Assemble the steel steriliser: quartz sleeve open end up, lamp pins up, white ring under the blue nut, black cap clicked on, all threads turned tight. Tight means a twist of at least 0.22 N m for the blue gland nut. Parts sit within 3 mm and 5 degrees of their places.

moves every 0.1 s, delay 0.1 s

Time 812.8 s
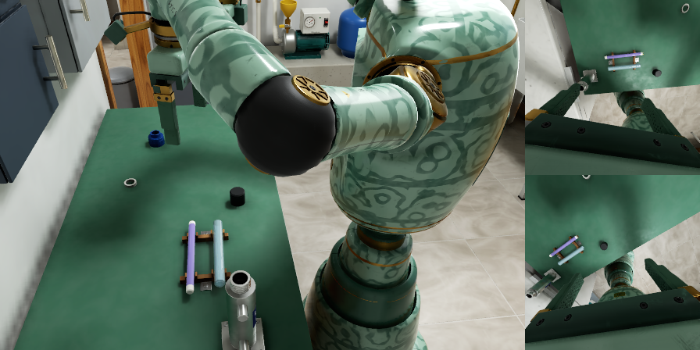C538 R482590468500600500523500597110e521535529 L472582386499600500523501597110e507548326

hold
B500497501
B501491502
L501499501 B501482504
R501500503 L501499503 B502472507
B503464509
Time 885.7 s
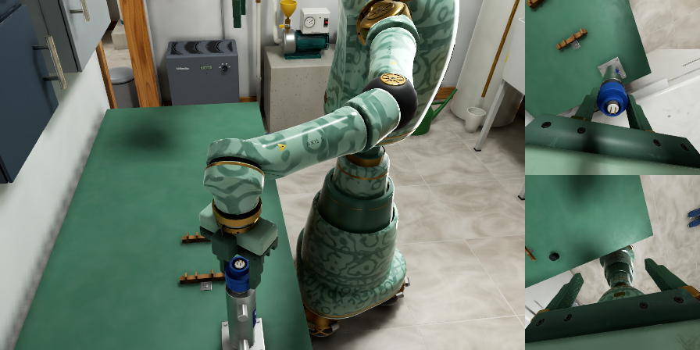C538 R486590542499600500508500600110e515535608 L493635352501600500577499437047e552577393

L500502499500549501500
L500502499500530501500
L500502499501511501500
hold
hold
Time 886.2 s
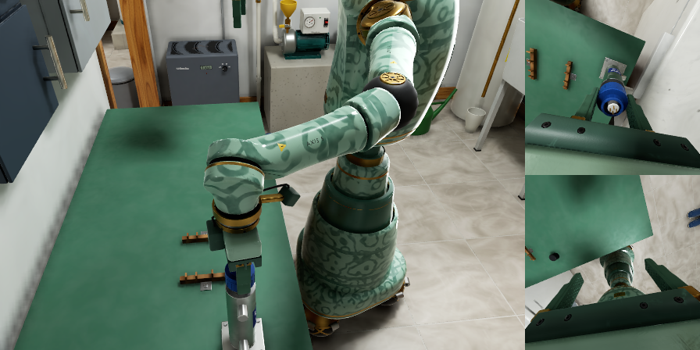C538 R486590542499600500508500600110e515535608 L494635352501600500521499402047e552577393

L500502499501499501512
hold
hold
L500499501
L500498501500497500500
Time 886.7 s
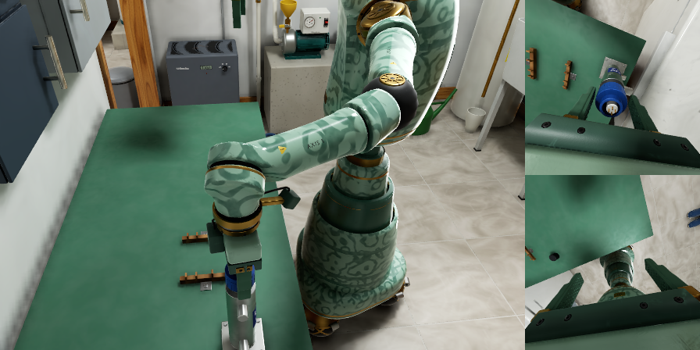C538 R486590542500600500508500600110e515535608 L493636351500600500521500402059e553577393

L501499500500478500500
L500500500500457500500
L500500500500448500500
L501499501500447499500
L501498501500447499500
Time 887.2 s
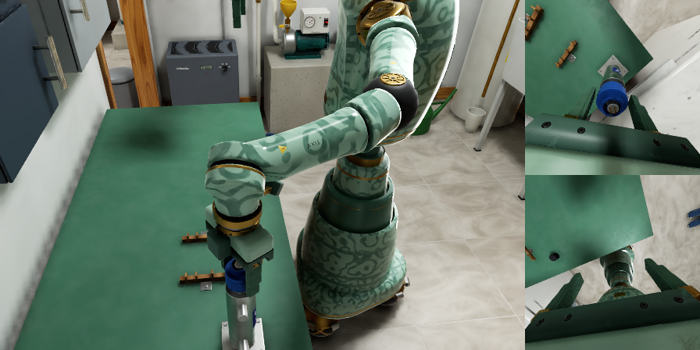C538 R486590542500600500508500600110e515535608 L493636351500600500576500435059e553577393

L500499500500446500500
L500499500501446500500
L501499500501447500500
L501499501500447500500
L501499501500446499500
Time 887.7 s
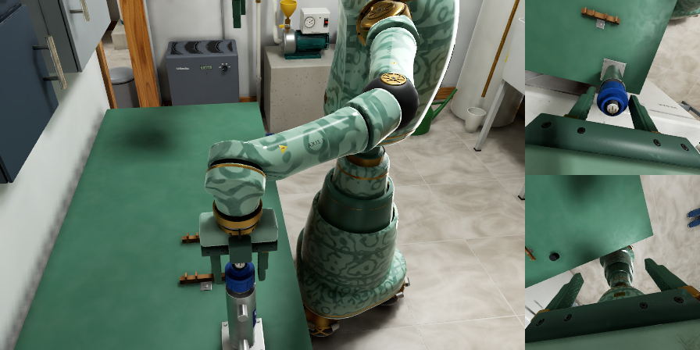C538 R486590542500600500508500600110e515535608 L493635351500600500598500520059e553577393

L500499500501447499500
L500500500500447500500
L500500500500446500500
L501499500501446499500
L500499501501447500500
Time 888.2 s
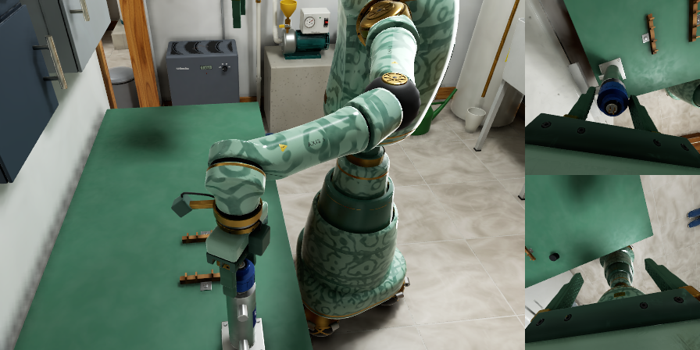C538 R486590542500600500508500600110e515535608 L493635351500600499533501594059e553577393

L500499501500447500500
L501499500500447499500
L501499500501446499500
L500500501501446500500
L500500501500447500500e502497499
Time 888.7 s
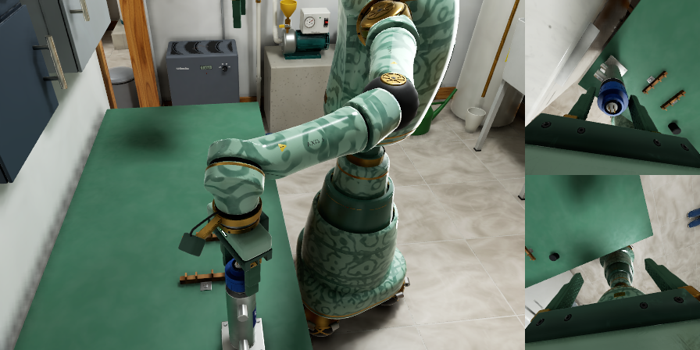C538 R486590542499600500508500600110e515535608 L493635352500600500437500578059e553577393

L501499500500447500500
L501498500500447500500
L501499500500447499500
L500499500501447499500
L500500501501446500500
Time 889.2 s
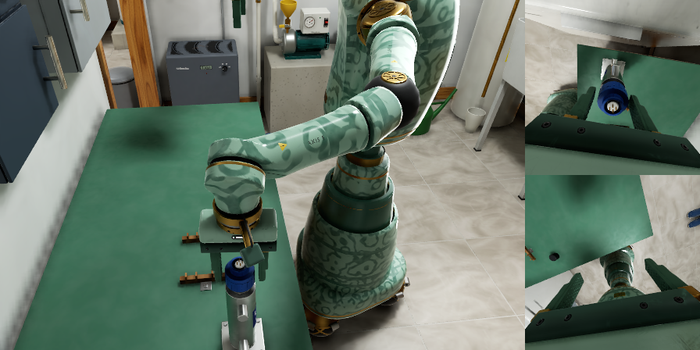C538 R486590542499600500508500600110e515535608 L494635352500600500401500487059e553576393

L501500501500446500500
L501499500500446500500
L500499500500450500460
L500499500500469500460
L500499500500490500460
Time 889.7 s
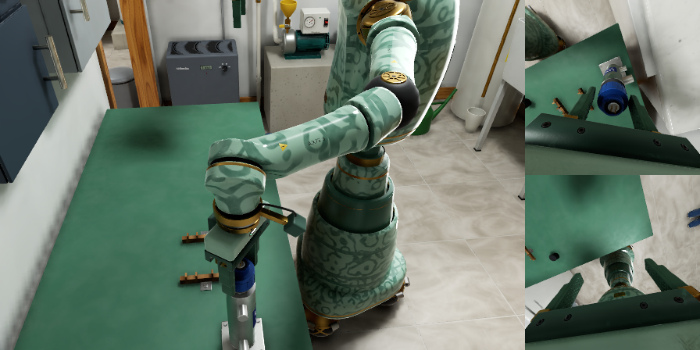C538 R486590542499600500508500600110e515535608 L493635352500600500458500409057e553576393

L501499501500499500490
L501499501500500500490
L501499501500500500490
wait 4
L501499501500523500500
L501499501500545500500
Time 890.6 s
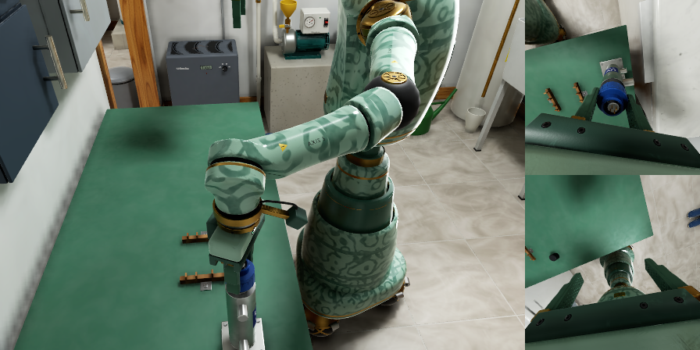C538 R486590542500600500508500600110e515535608 L493635352500600500463500407047e553576393

L501499501500552500500
L501499501500553500500
L501499501500553501500
L501499501500553501500
L501499501499553501500
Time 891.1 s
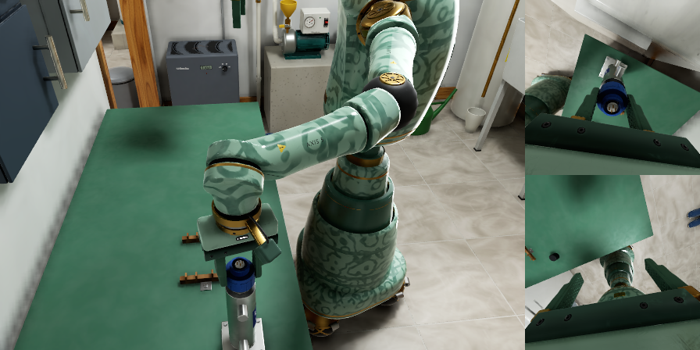C538 R486590542500600500508500600110e515535608 L493635352501600500402501479047e553577393

L501499501500553501500
L501499501500553501500
L501499501500553501500
L501499501500553501500
L501499501500552502500
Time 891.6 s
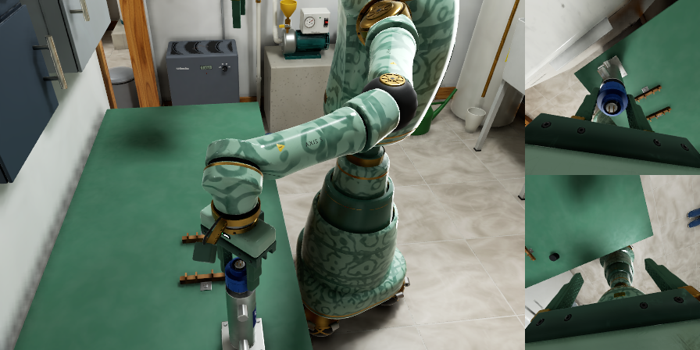C538 R486590542500600500508500600110e515535608 L493635352501600499430501572047e553577393

L501499501501552501500
L501499501501553501500
L501499501501553501500
L501499501501553501500
L501499501501552501500
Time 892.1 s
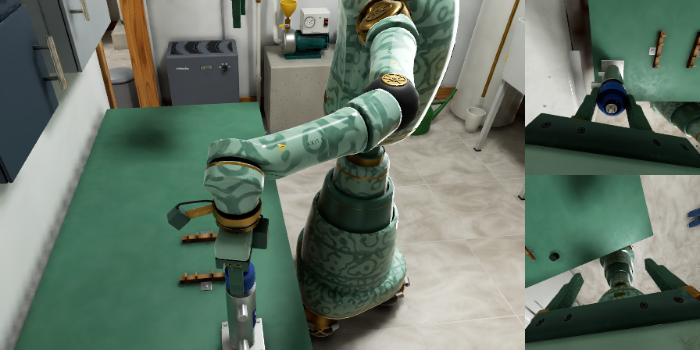C538 R486590542500600500508500600110e515535608 L493635352500600499522501597047e553577393

L501499501501552500500
L501499501500552500500
L501499501500552500500
L501499501500553500500
L501499501500552501500
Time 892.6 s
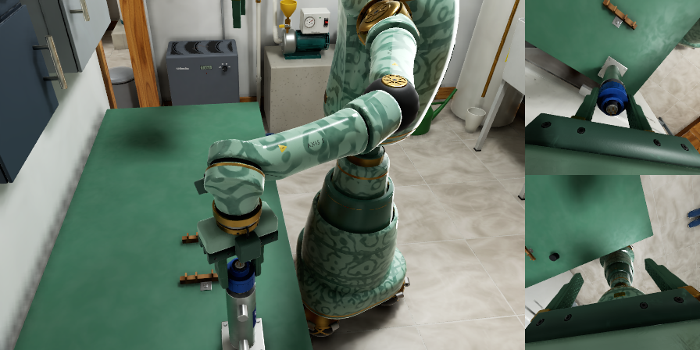C538 R486590542500600500508500600110e515535608 L493635352500600500594500534047e553578393

L501499500500552501500
L501499500500552501500
L501500501500552501500
L501500501500552501500e502496499
L501500501500552501500
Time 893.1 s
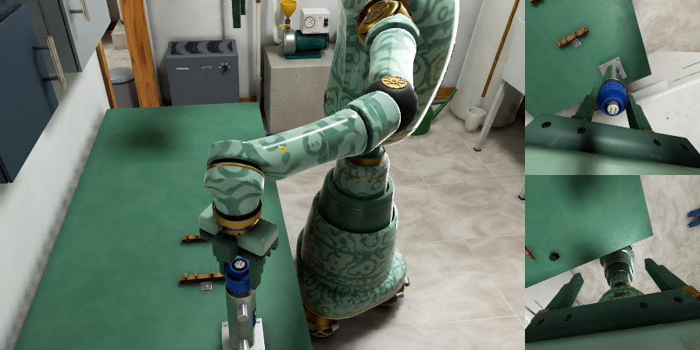C538 R486590542500600500508500600110e515535608 L493635352500600500580500440047e553578393

L501499501500549501500
L501499501500531501500
hold
hold
hold
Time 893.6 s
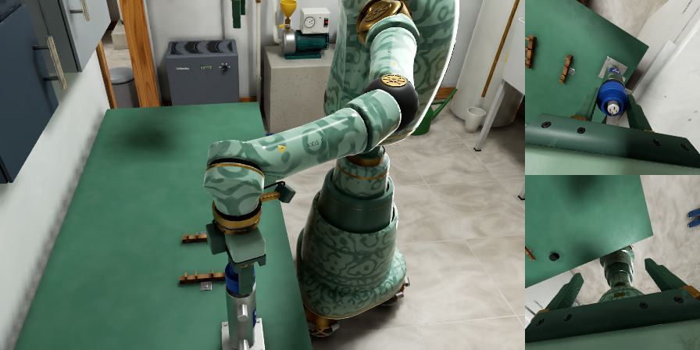C538 R486590542500600500508500600110e515535608 L493635352501600500535499406047e553577393

L501499501501500501512
hold
hold
L500500500
L500500500500488500500
L500500500500467500500
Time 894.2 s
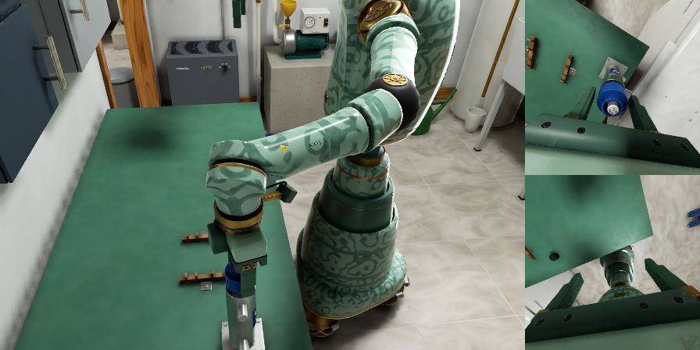C538 R486590542499600500508500600110e515534608 L494635352500600500534500406059e553577393

L500499500500452499500
L501499500500448499500
L500500501500448500500
L500500501500448500500
L501499500501448500500
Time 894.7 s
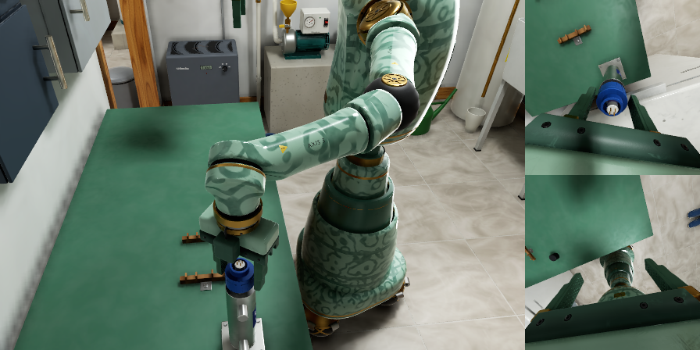C538 R486590542500600500508500600110e515535608 L493635352500600500593500462059e553577393

L501499500501448500500
L500499500500448499500
L500499500500448499500
L500500500500448500500
L501500500501448500500
